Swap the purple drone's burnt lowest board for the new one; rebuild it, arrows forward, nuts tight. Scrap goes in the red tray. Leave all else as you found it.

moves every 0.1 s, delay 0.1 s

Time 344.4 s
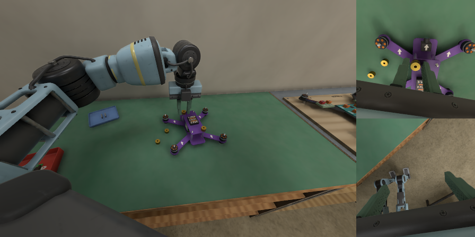C544 R600548257500600501595500468110e626497184 L505581345500600500595500532025e434534317 E519544

L500501500499441500500
L500500500499441500500
L500500500500441501500
L500500500500442501500e499494499
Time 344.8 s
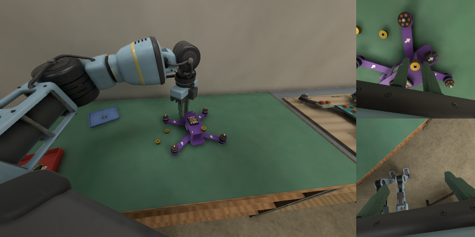C544 R600548257500600501595500468110e626497184 L505581345500600500535500594025e434534317 E519544

L500500500500442500500
L500500500500441500500
L500500500500440501500
L500499500500441501500
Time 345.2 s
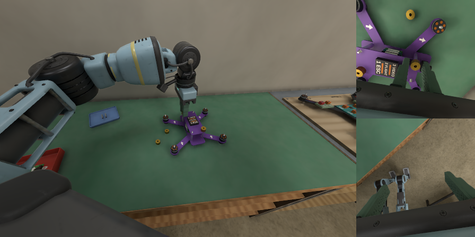C544 R600548258500600501595500468110e626498184 L505582345500600500451500587025e434533317 E519544

L500500500500441500500
L500500500500441500500e499495500
L500500500499441500500
L500500500499441500500
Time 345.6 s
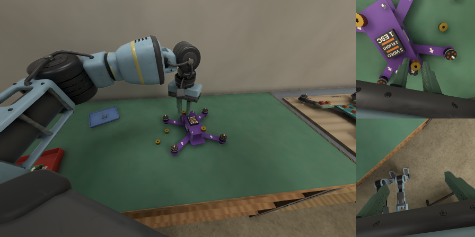C544 R600548257500600501595500468110e626498184 L505581345500600500402500518025e433531317 E519544

L500500500500441501500
L500500500500441501500
L500500500500441500500e500494499
L500500500500441500500
